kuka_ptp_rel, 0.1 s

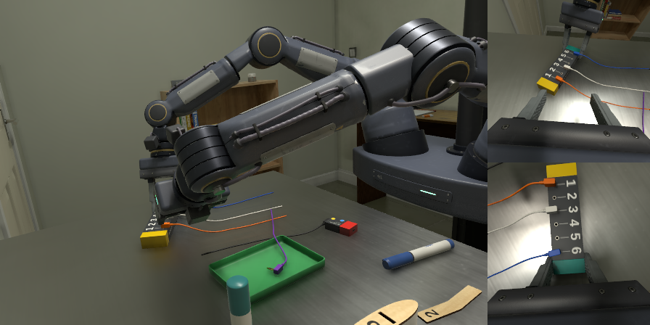R joints 6 65 -15 48 18 61 91, 674 -250 18, 14 34 -93, 93 -38 0, 50. L joints -3 78 11 34 23 67 86, 680 -49 79, 0 -79 -61, -100 -1 0, 76. Torso joints 538. Camera 810 555 329, -38 -89 -27, -91 41 -9

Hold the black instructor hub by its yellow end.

R: PTP_REL {A1 0.24, A2 0.59, A3 0.29, A4 -1.33, A5 -0.34, A6 1.32, A7 -1.29}
R: GRIP(39.7)
